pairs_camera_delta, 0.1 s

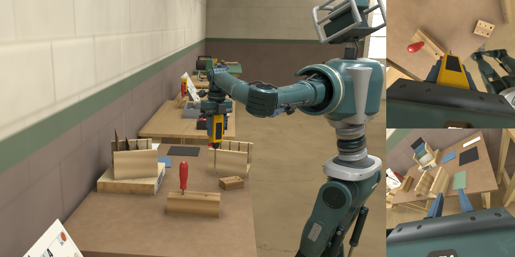R 415 -70 2092, -86 50 -13, -13 3 99, 36. L 84 13 1488, -1 97 24, 90 -9 43, 42. Base. Camera 680, 1 -97 -25

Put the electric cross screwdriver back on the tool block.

R: position x=+9 y=-25 z=+34 rotation rx=+12.1 ry=-0.9 rz=-2.7 | L: position x=-8 y=+15 z=-17 rotation rx=+0.2 ry=-12.6 rz=-3.3 grip=-10 | base forward=+0 left=+0 turn_left=+0.0
